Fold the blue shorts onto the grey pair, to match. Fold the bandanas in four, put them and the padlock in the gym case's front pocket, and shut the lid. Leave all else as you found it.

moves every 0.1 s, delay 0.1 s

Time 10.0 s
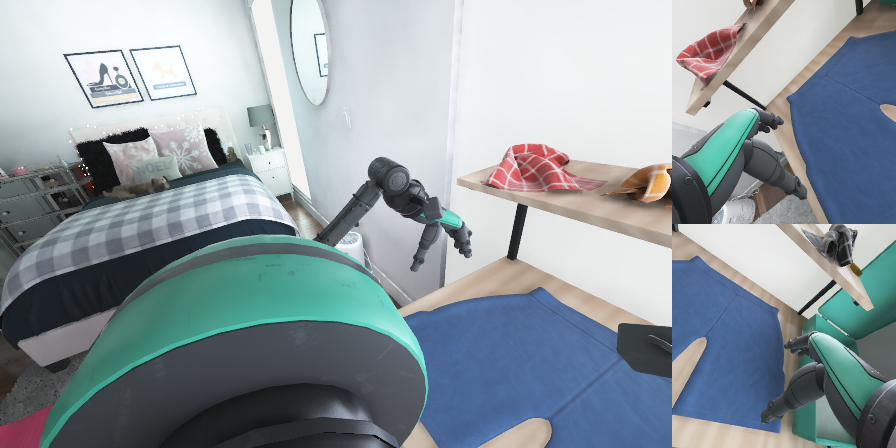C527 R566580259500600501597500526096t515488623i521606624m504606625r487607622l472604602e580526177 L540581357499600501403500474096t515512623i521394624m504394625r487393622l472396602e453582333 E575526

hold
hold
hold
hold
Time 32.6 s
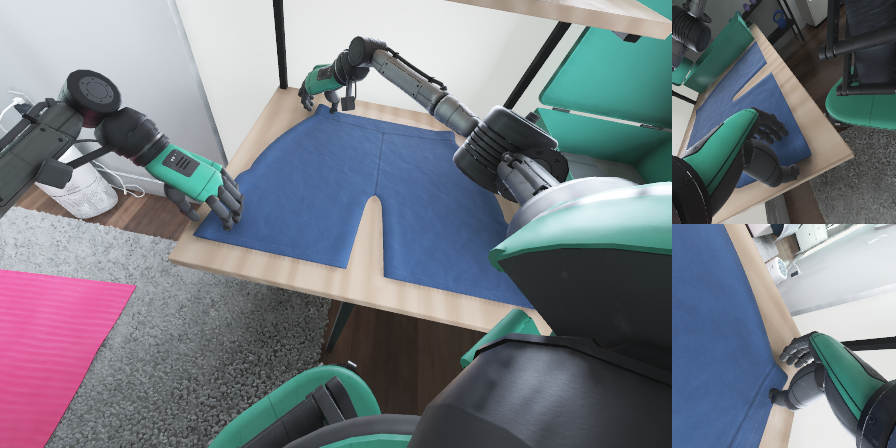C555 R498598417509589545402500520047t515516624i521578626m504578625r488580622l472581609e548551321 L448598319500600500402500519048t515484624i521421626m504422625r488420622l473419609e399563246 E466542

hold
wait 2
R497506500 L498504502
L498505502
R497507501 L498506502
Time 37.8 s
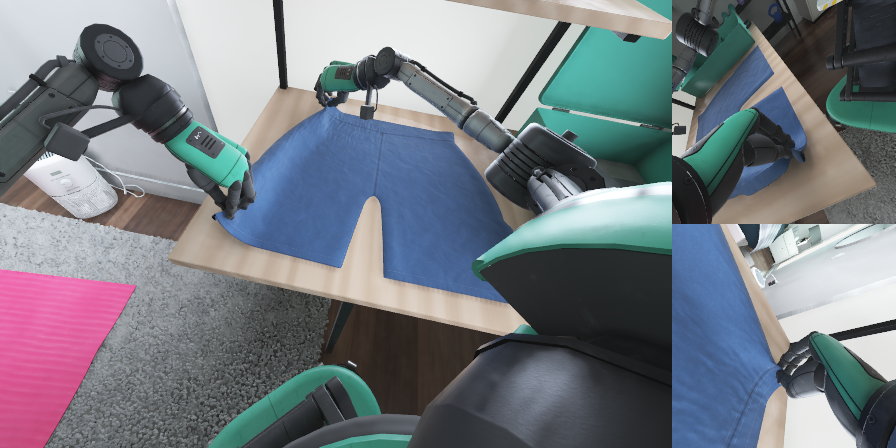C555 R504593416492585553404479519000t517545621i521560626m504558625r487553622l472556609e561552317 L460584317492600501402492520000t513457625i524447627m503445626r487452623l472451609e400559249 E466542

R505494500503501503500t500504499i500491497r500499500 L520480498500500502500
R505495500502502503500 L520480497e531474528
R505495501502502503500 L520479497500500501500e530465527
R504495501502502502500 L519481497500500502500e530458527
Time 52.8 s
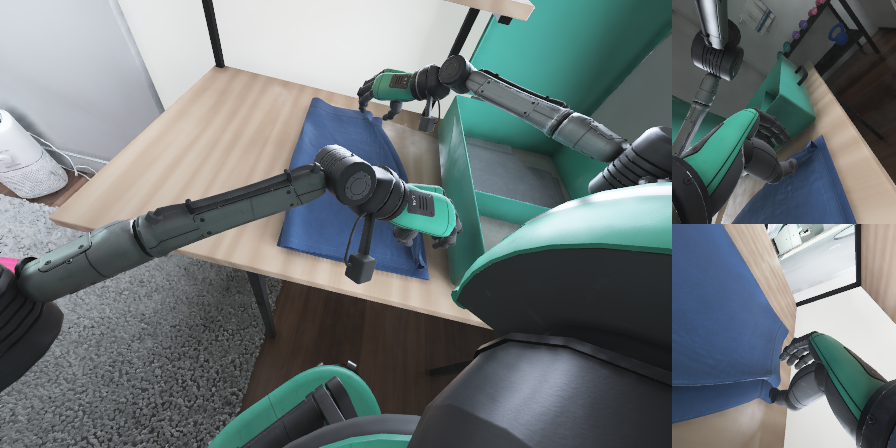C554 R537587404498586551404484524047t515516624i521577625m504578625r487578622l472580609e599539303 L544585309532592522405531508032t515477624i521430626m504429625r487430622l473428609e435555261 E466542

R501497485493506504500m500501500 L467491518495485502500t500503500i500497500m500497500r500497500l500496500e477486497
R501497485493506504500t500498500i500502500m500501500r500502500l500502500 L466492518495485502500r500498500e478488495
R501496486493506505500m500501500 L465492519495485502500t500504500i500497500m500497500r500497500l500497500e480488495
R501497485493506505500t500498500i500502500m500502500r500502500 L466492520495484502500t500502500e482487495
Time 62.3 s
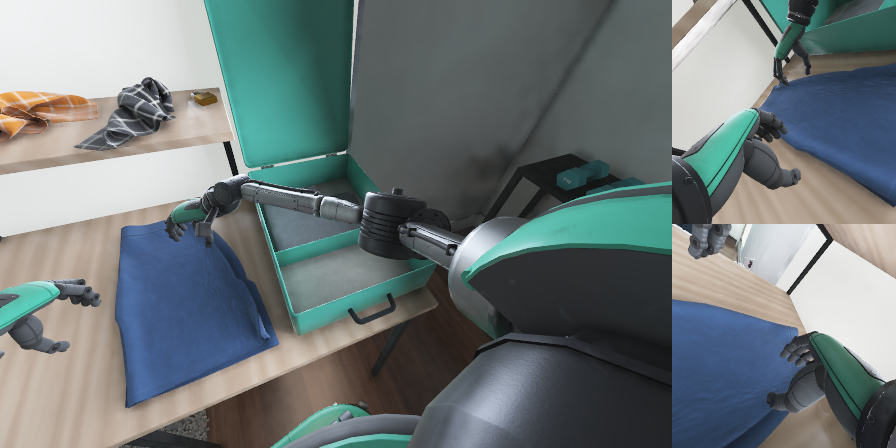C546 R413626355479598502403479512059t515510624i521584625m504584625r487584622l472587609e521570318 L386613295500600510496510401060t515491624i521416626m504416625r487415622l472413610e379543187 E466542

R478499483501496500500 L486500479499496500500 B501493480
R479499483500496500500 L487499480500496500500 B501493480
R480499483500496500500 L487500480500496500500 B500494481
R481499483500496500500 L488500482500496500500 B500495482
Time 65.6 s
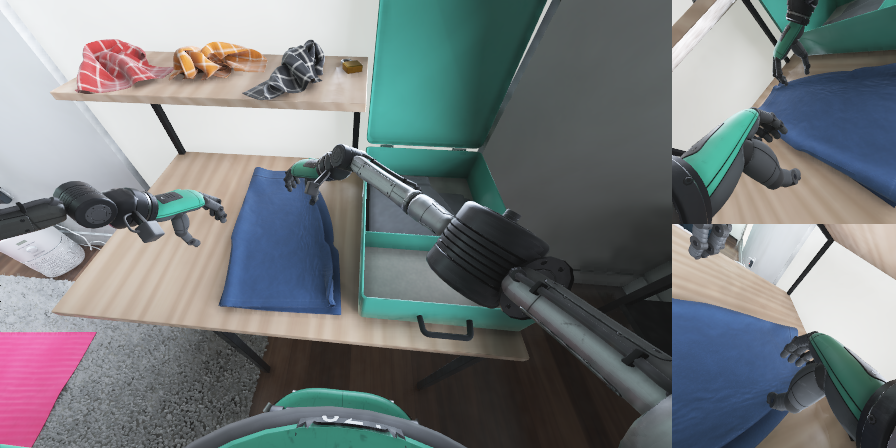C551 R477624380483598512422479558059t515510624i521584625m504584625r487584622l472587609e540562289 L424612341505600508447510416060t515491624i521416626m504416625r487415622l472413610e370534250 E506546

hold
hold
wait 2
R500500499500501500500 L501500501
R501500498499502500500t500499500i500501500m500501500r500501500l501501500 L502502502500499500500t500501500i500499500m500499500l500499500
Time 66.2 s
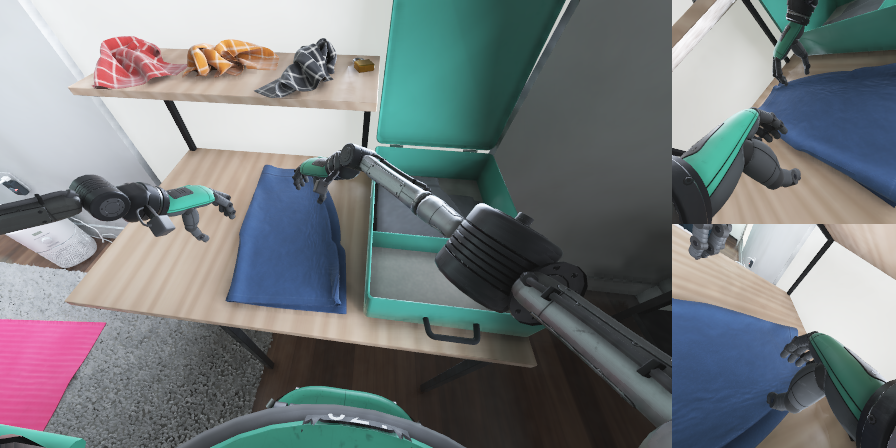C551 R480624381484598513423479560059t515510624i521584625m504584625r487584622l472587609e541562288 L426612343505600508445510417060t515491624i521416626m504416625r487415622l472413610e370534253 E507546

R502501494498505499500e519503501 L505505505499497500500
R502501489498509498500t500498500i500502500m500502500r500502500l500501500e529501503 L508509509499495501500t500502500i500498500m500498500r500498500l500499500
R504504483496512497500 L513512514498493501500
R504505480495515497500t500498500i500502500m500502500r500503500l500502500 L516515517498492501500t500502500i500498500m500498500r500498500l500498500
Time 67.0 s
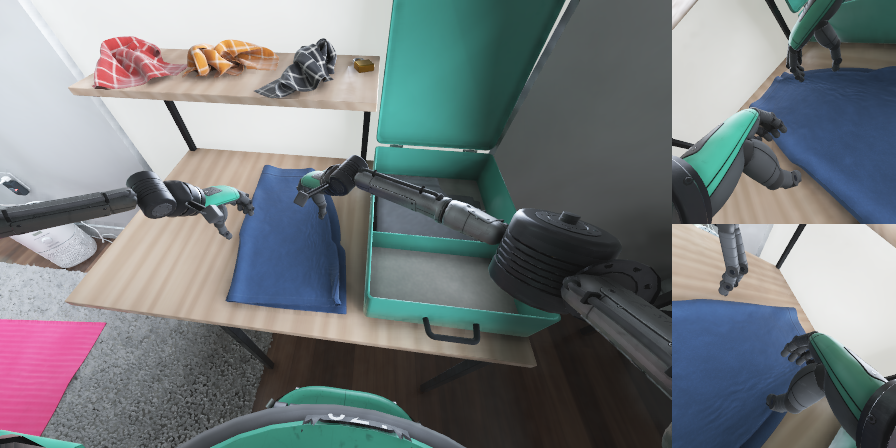C551 R482627369493600507443490582065t515507624i521587625m504587625r487588622l472590609e558563288 L435621353502600503460504408065t515493624i521413626m504413625r487412622l473412610e376541267 E507546

R505506481496517497500t500498500e505503498 L516518518498491501500
R504507484496514497500 L514517515499493501500m500499500
R503510488497510498500 L510517510499495501500t500501500
R502513491498506499500 L506517506499497501500
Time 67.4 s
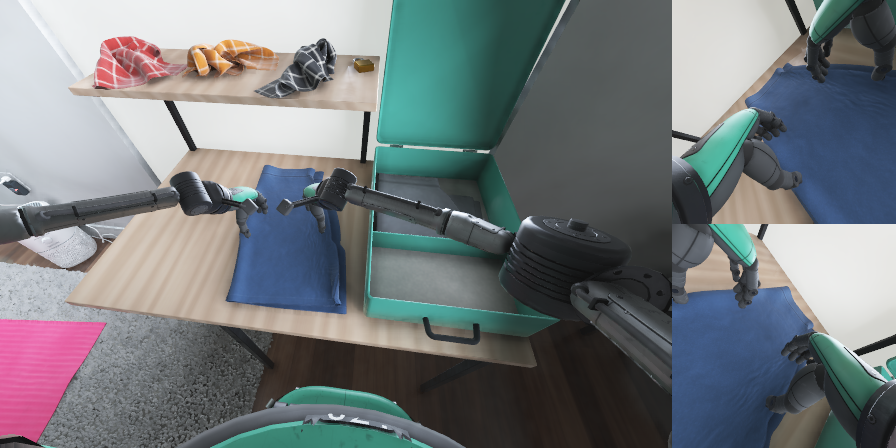C551 R485630361499600502464497593069t515505624i521589625m504589625r488590622l472591609e560565287 L442629360501600501472501404069t515495624i521411626m504411625r487411622l473410609e383547277 E507546

R501513494498503499500 L503515502500498500500
R501510497 L502511500
R500507499 L501507500
hold
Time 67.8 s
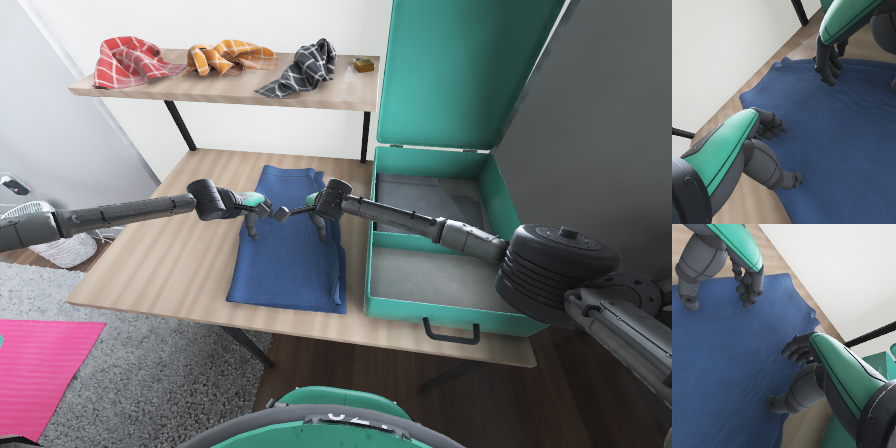C551 R485635359500600500470500595069t515505624i521589625m504589625r488590622l472591609e559567286 L443635361500600500476500403069t515495624i521411626m504411625r487411622l473410609e386551280 E507546

R500501500 L500500500
hold
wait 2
R500500500 L500501500
R500502500 L500502500
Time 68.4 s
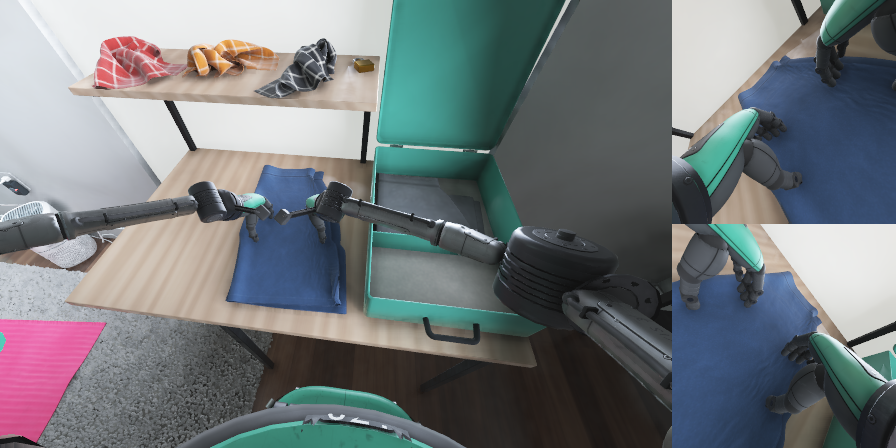C551 R485636359500600500469500595069t515505624i521589625m504589625r488590622l472591609e559568285 L443636362500600500476500403069t515495624i521411626m504411625r487411622l473410609e386551280 E507546

R500504500 L501504499
R500504499 L501504499
R500504499 L500504500
R500504500 L500505500
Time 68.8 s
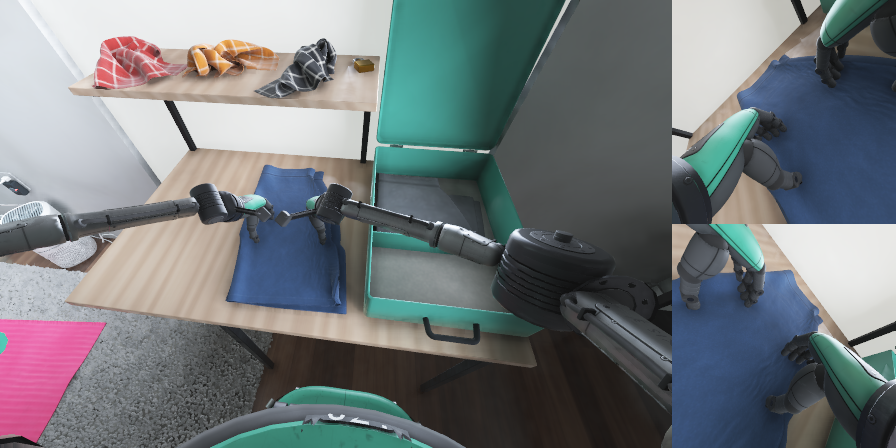C551 R485637358500600500469500595069t515505624i521589625m504589625r488590622l472591609e558568285 L444637362501600500476500403070t515496624i521411626m504411625r487411622l473410609e387552280 E507546

R500505500
R500505500
R500505500500500500500i499500500 Lm501499500
Rm501501501 L500505499
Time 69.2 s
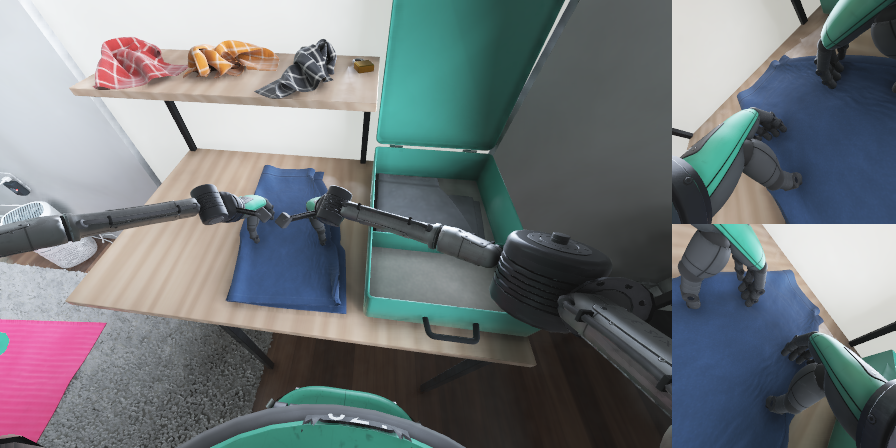C551 R485638359500600500469500595070t515504624i521589625m504589625r488590622l472591609e558569285 L444637362500600501476501403070t515496624i521411626m504412625r487411622l473410609e387552281 E507546

Rt500504500i500498500m501499500r500495500l500495501 Lt501496501i500501500m500501501r500504500l500503500
R501505500t501510500i500495500m501498500r500493500l500494501 Lt501489500i500504500m500503500r500506500l500505500
Rt501516500i500492500m500496500l500495500 Lt501481499i500508500m500505500l500503500
Rt501516499i500492500m500495500r500496500l500497500 Lt502478498i500510500m500506500l499500499
Rt501521498i500489500m500493500r500496500l500497500 Lt502475497i500514499m500509500r500504500l499501498
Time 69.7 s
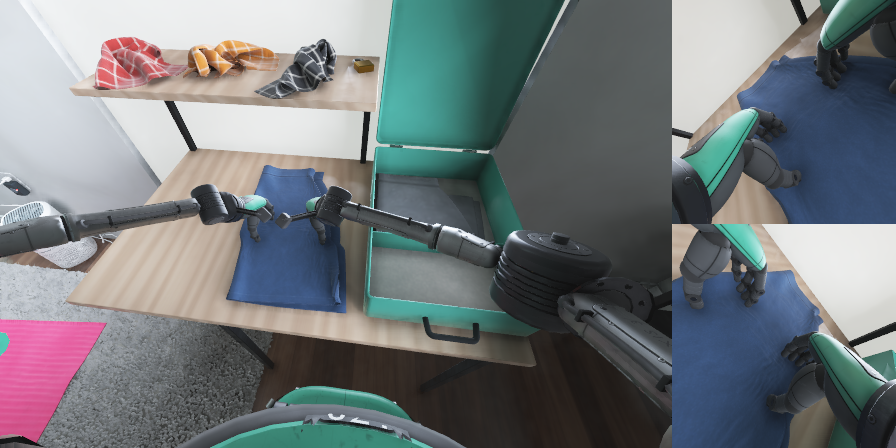C551 R485638359500600500469499595063t515509624i521585625m504588625r488584622l472585609e558569285 L444637362501600501476501403061t515490624i521414626m504413625r487416622l474417611e387552281 E507546

Rt501514499m500493500r500495500l500495500 Lt501485498m500509500r500507500l499504498
Rt501509499i500492499m500493500r500493500l500493500 Lt500495499i500510499m500508500r500509500l499507498
Rt500502500i500494499m500494500r499493500l500493500 L498505499t500501500i500507499m500507500r500510500l499508499
Ri500496500l500496500 Lt500503501i500505500r500506500l500504500
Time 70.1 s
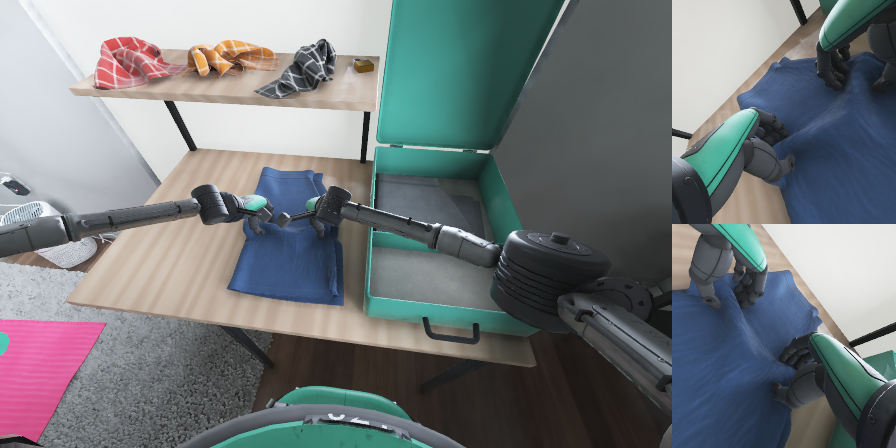C551 R485638359500600501469499595039t515524623i521577625m504580624r488578622l472579609e558569285 L444637362501600501475501403032t516470622i521424625m504423625r487423622l473422609e387552281 E507546

Rt500496501i500500501m500498501r499500500l500501500 Lt500507501i500501500m500500501r500500499l500499500
Rt500492501i500503501m500501501r500504500l500505500 Lt499512502i500497501m500497501r500494500l500493500
R502506500t500491501r500505500l500505500 L498506498t499513502i500496501m500496501r500493500l500493500
Rt500491501i500504500 Lt499512501i500495500m500496500
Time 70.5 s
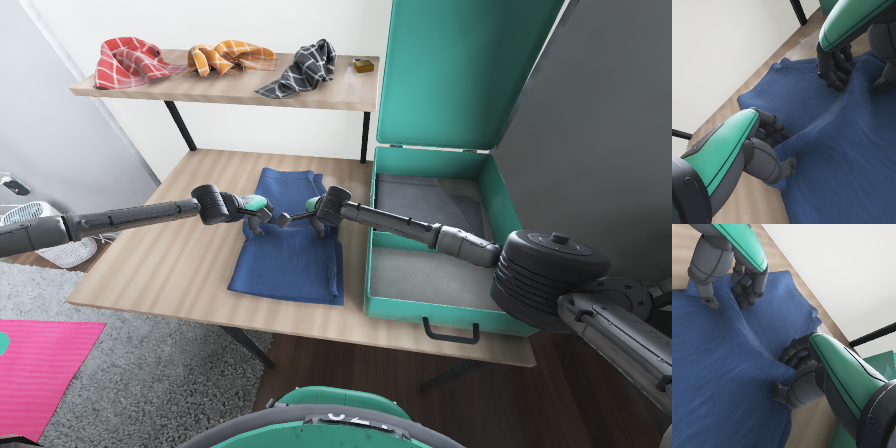C551 R485638359500600501469499595039t515523624i521575625m504578625r487575622l472578609e558569285 L444637362501600501475501403035t515475623i521425625m504425625r487426621l472424609e387552281 E507546

Rt500492501 L498506499t500510501m500496501
R501506500t500492501i500504500 Lt500509501i499496500m500496501
Rt500492500 L498505499t501508500
Rt500501500i500499500r500496500l500495500 L498505499499500501500t501499500i500500501m500499500r500504500l500505500
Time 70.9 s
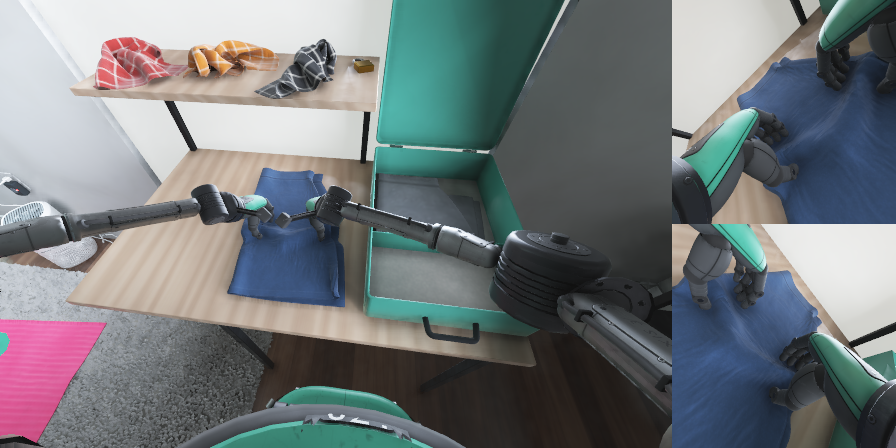C551 R485638359500600501469499595046t515517624i521578625m504578625r487579622l472581609e558569285 L444637362501600501475501403047t514484624i521422625m504422625r487421622l472419609e387552281 E507546

R502505499t500508499i500496500m500499500r500494500l500494500 L498506499t501491499i500504500m500502500r500506500l500506500
Rt501516498i500493499m500497500 Lt501482498i500508499m500504500
Rt501521496i500490498m500495499 Lt502476495i500512498m500506499
Rt502525494i499486498m500492499r500498500l500498500 Lt502475493i500515497m500508498r500502500l500502500
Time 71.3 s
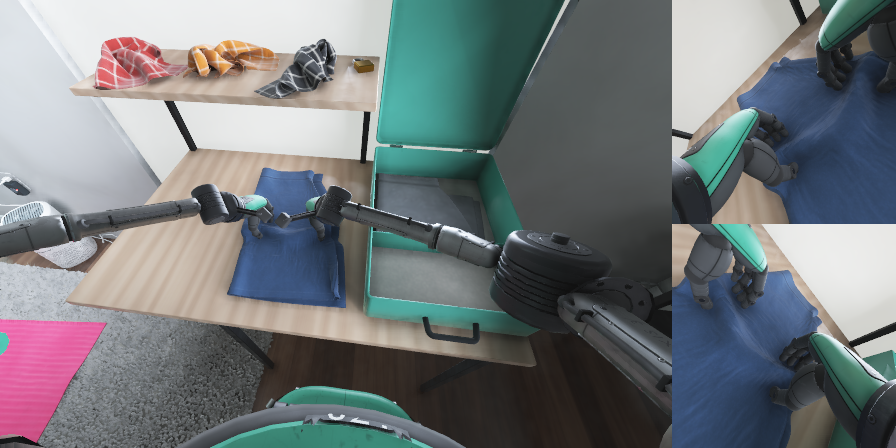C551 R485638359500600501469499595041t515521624i521576625m504578625r487573622l472575609e558569285 L444637362500600501475501403040t515478624i521423625m504423625r487426622l472425609e387552281 E507546

R501505500t501517495m500492499r500497500l500497500 Lt501485496m500507499r500504500l500504500
Rt501511497i500491499m500492500r500495500l500495500 Li499510499m500505500r500505500l500505500
R502505499t500502500i500494499r500494500l500494500 Lt500500501i499506500r500505500l500505500
Rt500497502i500497500l500495500 L497505499t499503502i500504500m500503501r500504500l500504500
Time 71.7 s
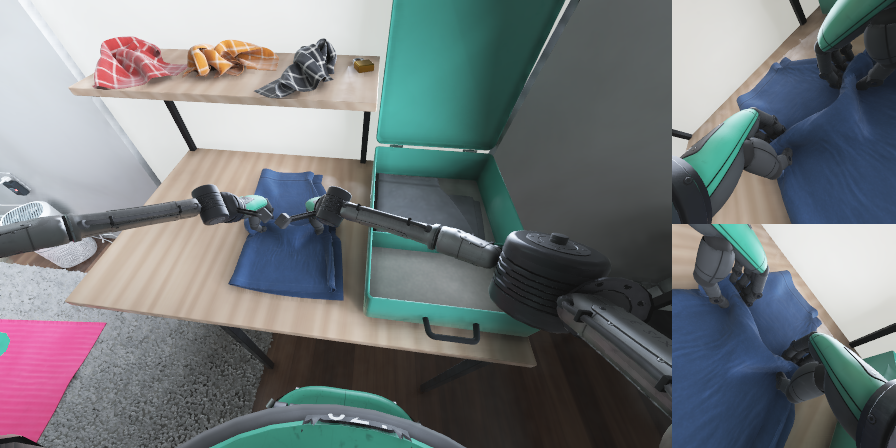C551 R485638359500600501469499595012t516541619i521566624m504570624r487570622l472572609e558569285 L444637362500600501475501403012t517459620i521433624m504430624r487431622l472429609e387552281 E507546

R502506499t499495502i500499500r500496500l500496500 L497506499t499505502i500503500r500504500l500504500
Rt499495502 Lt499504502i500502500
Rt499494502i500500501m500498500r501497500l500498500 Lt499504501r500502500l500502500
Rt500501500i500498500m500497500 Lt500498500i500504500m500502500r500502500l500502500
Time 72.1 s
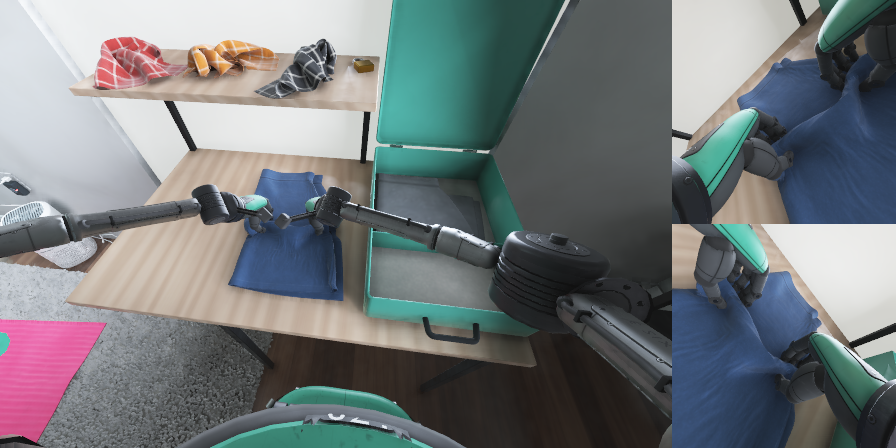C551 R485638359499600501469499595014t516537621i521564624m504568624r487565622l472566609e558569285 L444637362501600501475501403015t516464622i521434625m504432624r487435622l472433609e387552281 E507546

Rt501509498i500494499m500495500 Lt501492498i500506499m500504500
Rt502518494i499490497m500493499l500499500 Lt502485494i499510497m500506498
Rt502519492i499488496m500492498r500498500l500498500 Lt502481492i499513496m500507498r500502500l500501500
Rt502518492i499488496m500492498r500497500 Lt502482492i499513496m500507498l500502500
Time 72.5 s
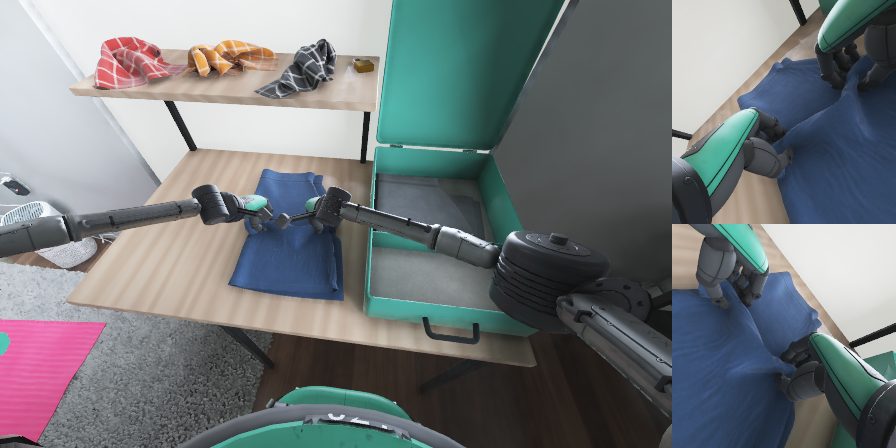C551 R484638359499600501469499595008t516541621i521562624m504566624r488564622l472565609e558569285 L444638362501600501475501403008t517459621i521436624m504436624r487437622l472435609e387552281 E507546

Rm500492498l501498500
Ri500487496r500497499 Li499513496m500505499r500502500
Rt502517492r500497499l500498500 L497506499t501484493l501501500
Rm501492498r500497499 Li500513496m500506499l500501500
Ri499487496 Lt501483492i500513496r500502500l500502500
Rt502518492r500497500l500499500 Li500514496
Lm501506498
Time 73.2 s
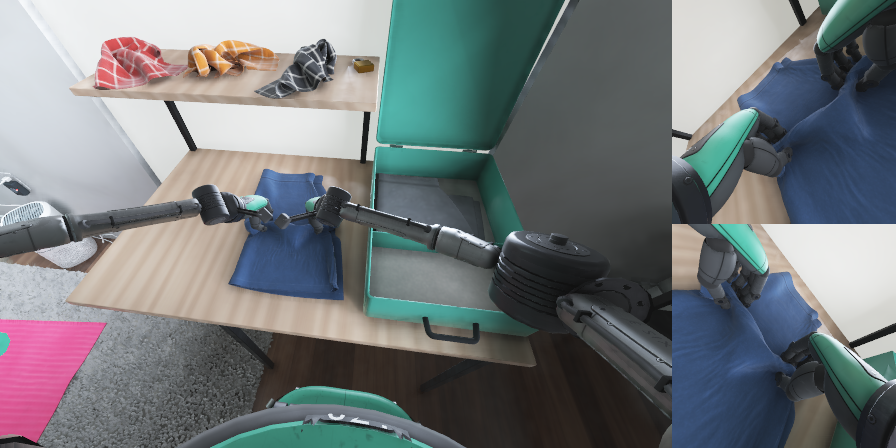C551 R484638359499600501469499595006t517542621i521562624m504564624r487562622l472561609e558569285 L444637362501600501475501403004t517457621i521438624m504439624r487440622l472439609e387552281 E507546

Ri499486496m500492498r500496499 Lt502482492r500502499l500501500
Rl500499500
Rt502519491 L497506498i499514495m500506498
Ri499486495m500492497
Rt502520491l500499500 L497505499l500501500
Lr500502500
Lt501481491
Rr500496499 Lm500506498
Ri499485495m501492497
Li499515495
hold
R503505499 L497504499
R503501499 L497501499m501507498
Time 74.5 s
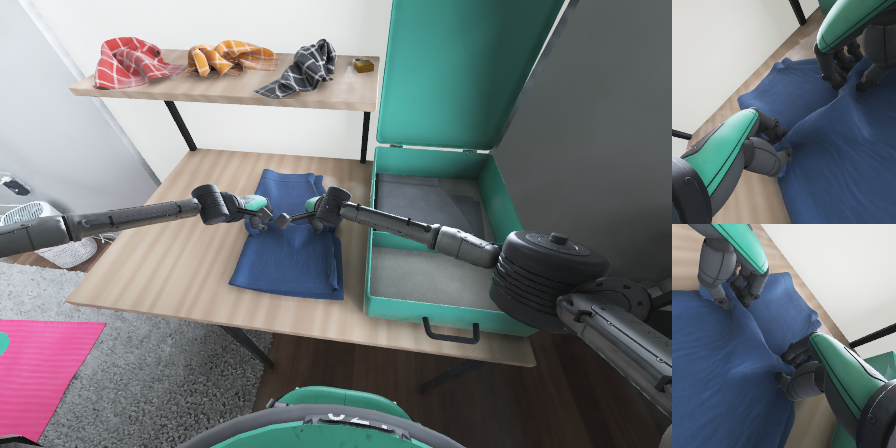C551 R484638359499600501469499595006t517541622i521561625m504563625r487560622l472559609e558569285 L444637362501600501475501403003t517457621i521438625m504439624r487442622l472441609e387552281 E507546

R503495499 L497494499
R503486498 L497485499
R502477498t502521491m500492498 L498476499i499515495l500501500
R501470497l500499500 L499470498t501480491
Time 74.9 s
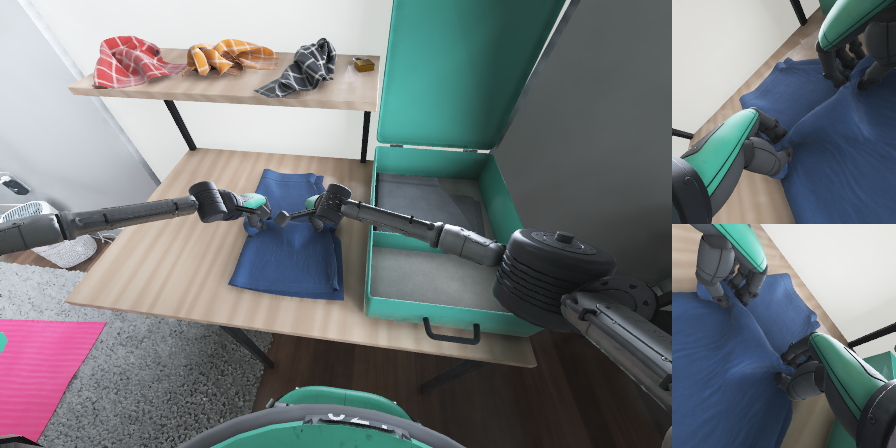C551 R485635358500600500469500595005t517541622i521561625m505562624r487559622l472559609e559568285 L444635361500600500475500403003t517457621i521439625m505440625r487442622l472441609e386551280 E507546

R501468497499501499500t502521490i499484494m500492497r501497500 L499467498r500502500
R501468498t502522490l500498500 L498467498i499516495
R500468498e507485506 L498467500499499501500i499516494m500507497
R501468498m500492497 L498468500t501479490l501501500
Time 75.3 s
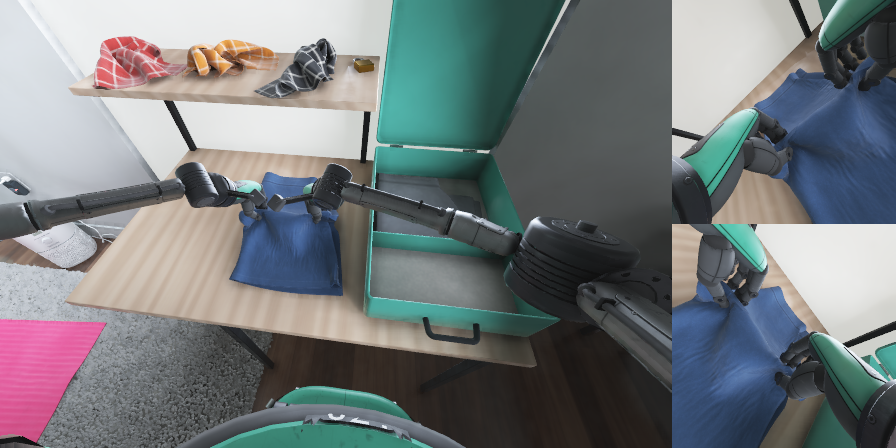C551 R485623357500600500470500595005t517542622i522561625m504561625r488558622l472558609e562564287 L444622360500600500475500403003t517457622i521438625m505440625r487443622l472442609e383546277 E507546

R501468498i498483494r500497499 L499468499i499516494m500508497r501502499
R501470498 L499469499
R500474497 L498473499
R500480498499500499500t502523489m501492497 L498479499i500517494
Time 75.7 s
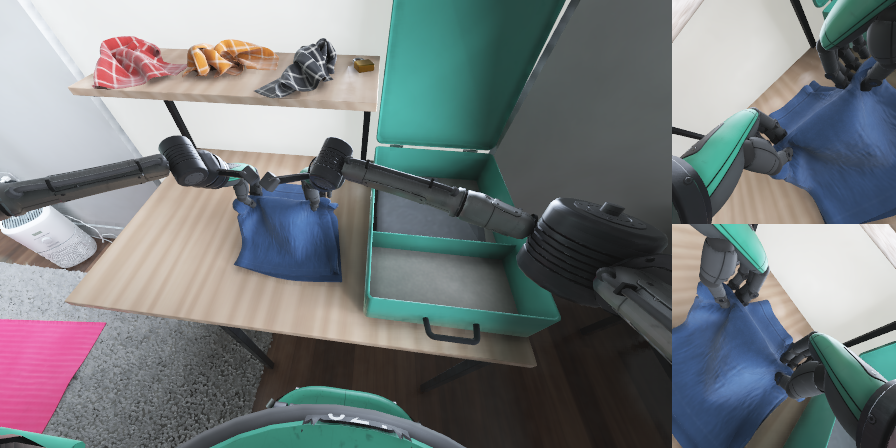C551 R485610356500600500470500595004t517542623i521561625m504560625r487557622l472557609e565559289 L444609360500600499476499403003t517457622i521439625m504440625r488444622l473443609e381542276 E507546

R501488499 L498487499
R501494500 L498493500i499517494
Ll500501500
hold
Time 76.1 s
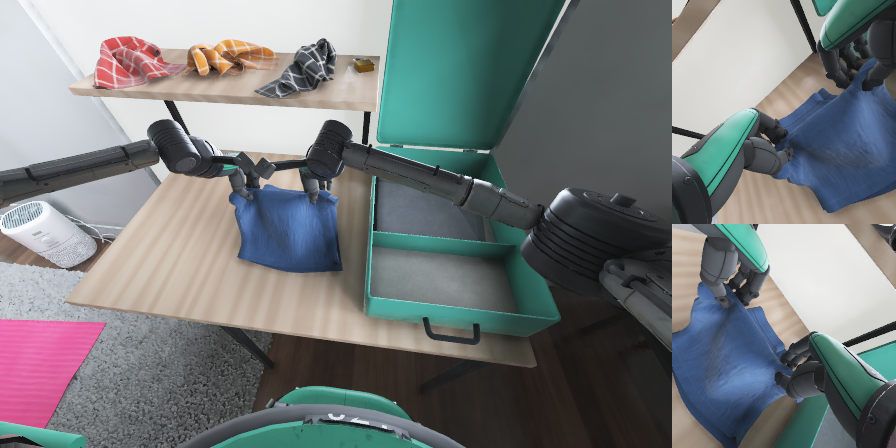C551 R484604356501600499470501595004t517541623i520561625m505560625r487556622l472557609e565557290 L444604359500600499476499403003t517458622i522439626m504440625r488444622l473443609e380541275 E507546

Ri500482494l500499500 Lt501478490r500502500
Lm500508497
Rm500491497
Rr500497499 Li499518493
Rt501524488m500491496 Lt502477489r500502499l500501500
Ri498482493 Lm501509496
Rl500499500
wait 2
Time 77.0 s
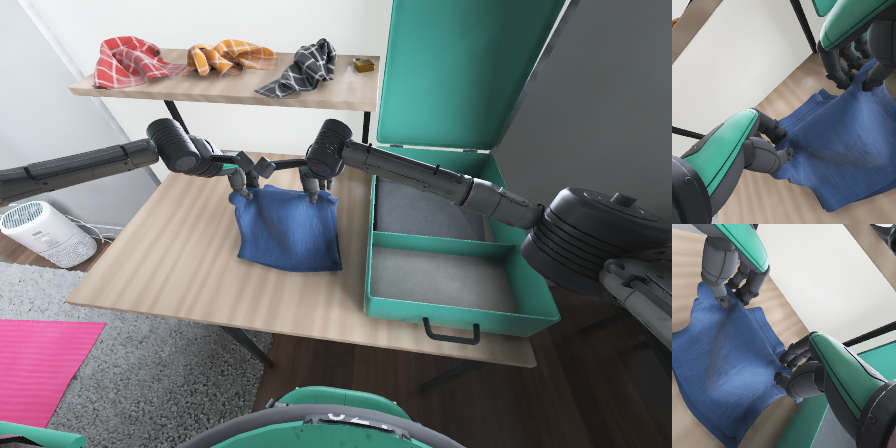C551 R484604356501600499470502595004t517541623i521561626m505559625r487555622l472555609e565557290 L444604359500600499476499403002t517457622i521439626m505441625r487445622l473445609e380541275 E507546

R501498499t502525488 L499497500
R501495499 L499494500
R501488498 L499487498
R500481496 L498480497500501500500
R500472494e504487504 L498471495
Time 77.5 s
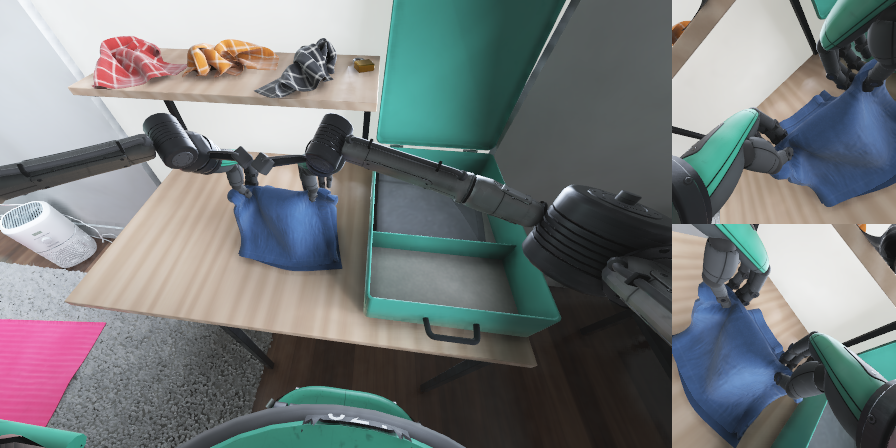C551 R484601355501600499470501595004t517541623i521561626m505559625r487555622l472555609e565556290 L444600359500600499475499403002t517457622i521439626m505441625r487445622l473445609e380540274 E507546

R500465493501500500500e504484504 L498464494e495487494
R500459492e504483504 L499459493501501500500
R500457491e502482504 L499457493
R500459491e502483504 L500458493500501501500
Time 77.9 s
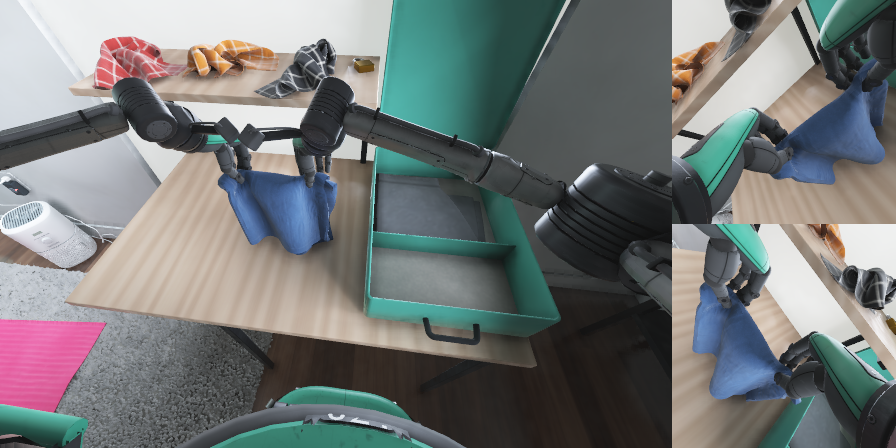C551 R484586352500600500470500595004t517541623i521561626m504559625r487555622l472555609e567550291 L444586356500600500474500404002t517457622i521439626m505441625r487445622l473445609e378536272 E507546

R502458492e502482504 L502457494
R507460492500501500500e506484502 L507460494500501500500
R513462493e510484500 L513461494500501500500
R520464493 L519463495
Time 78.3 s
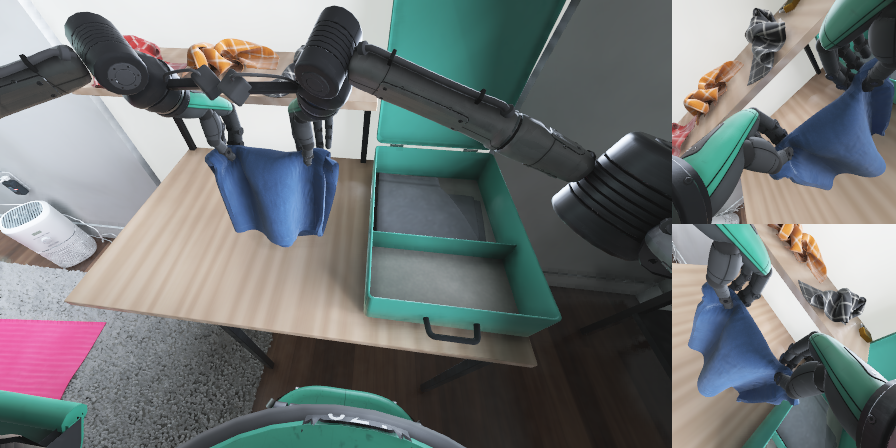C551 R486569349500600500470500596004t517541623i521561626m504559625r487555622l472555609e568543293 L446569353500600500472500404002t517457622i521439626m505441625r487445622l473445609e377532271 E507546

R525466494 L524465496
R527468494 L527467496500501500500
R528468495500501500500 L528468496
R530470495 L529470496
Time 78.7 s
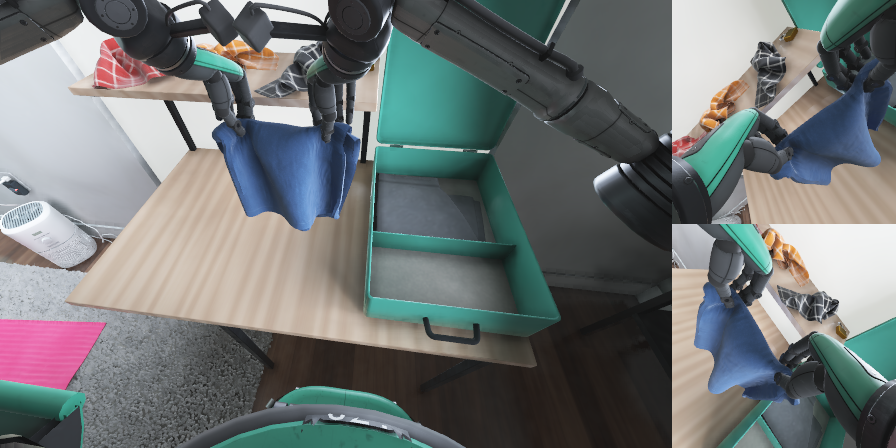C551 R495556346500600500471500596004t517541623i521561626m504559625r487555622l472555609e575538291 L456555351500600500471500404002t517457622i521439626m505441625r487445622l473445609e381530278 E507546

R531473494 L531473496
R534479494 L534479496e522488523
R537485495 L537485496501501500500e522487521
R540491496501501500500 L539492495
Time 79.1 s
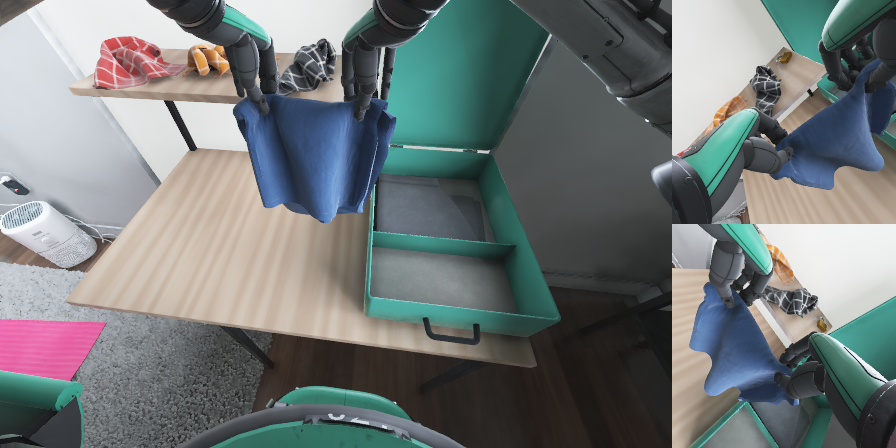C551 R509546344500600501471499596004t517541623i521561626m504559625r487555622l472555609e584535288 L469546350500600500471500404002t517457622i521439626m505441625r487445622l473445609e390526288 E507546

R542496496e531502481 L541496495
R543498496e531501478 L542498495501500500500
R540498496500500500500 L539499496
R525499496 L525499497501500500500
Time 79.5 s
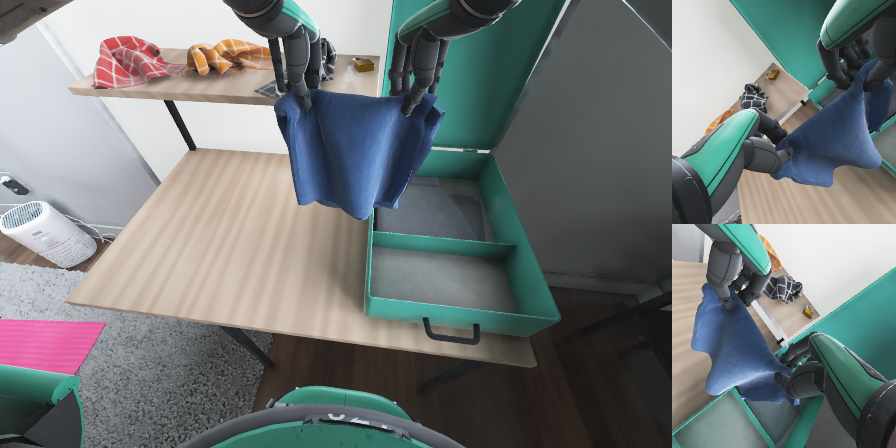C551 R526544342500600502472498596004t517541623i521561626m504559625r487555622l472555609e596536280 L486544348500600501470501405002t517457622i521439626m505441625r487445622l473445609e400522296 E507546

R509499498
L499500500
hold
hold
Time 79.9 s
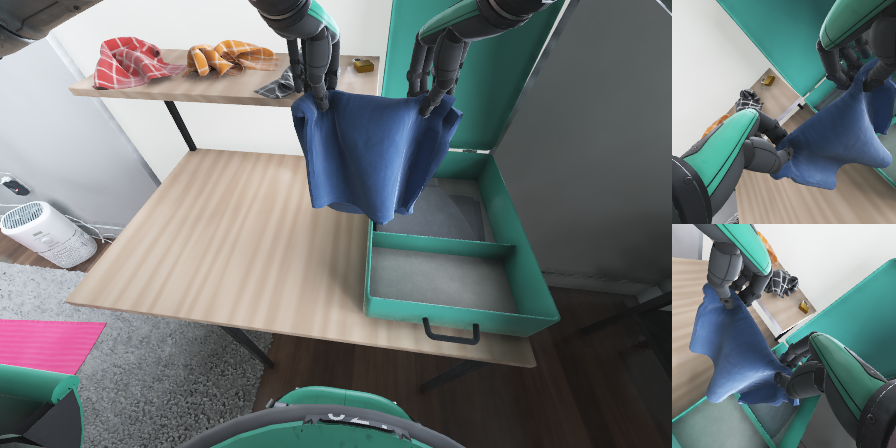C551 R530544341500600502472498596004t517541623i521561626m504559625r487555622l472555609e600536277 L491544348500600501470501405002t517457622i521439626m505441625r487445622l473445609e405521299 E507546

R518499499501500500500 L516499497501501499500
R535498498 L533499495502501499500
R545498497 L543499494
R545499496501500500500 L544498494501500500500
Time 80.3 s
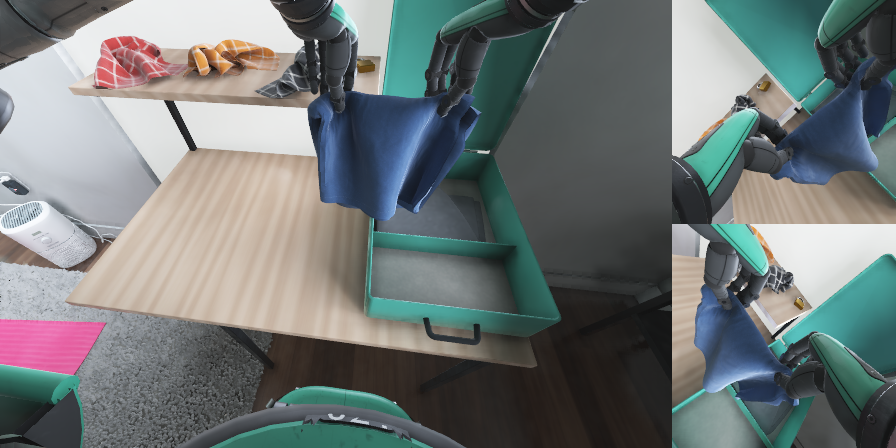C551 R539544341500600503472497596004t517541623i521561626m504559625r487555622l472555609e604537273 L499544347501600503469503405002t517457622i521439626m505441625r487445622l473445609e410521302 E507546

R544498496 L542498495501500499500
R542498495501501500500 L540498496502500499500e535491509
R541498497501501501500 L540498497
R540499499 L539498499502500500500
